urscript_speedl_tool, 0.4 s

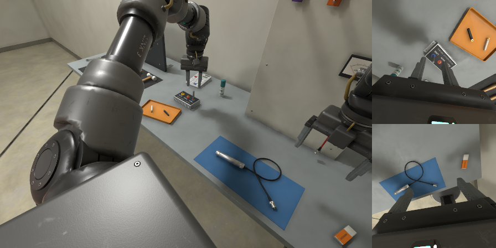R 337 352 256, 0 100 0, 60 0 -80, 110. L 36 412 711, 0 100 -1, -98 0 19, 40. Camera 545, 0 68 73, 100 0 0

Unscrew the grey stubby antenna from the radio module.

speedl(in_tool([0.000, 0.000, 0.000, 0.00, 0.00, 0.00]), a=5) # right
rq_move(0) # right
speedl(in_tool([-0.037, 0.006, 0.046, 0.00, 0.00, 1.17]), a=5) # left
rq_move(162) # left
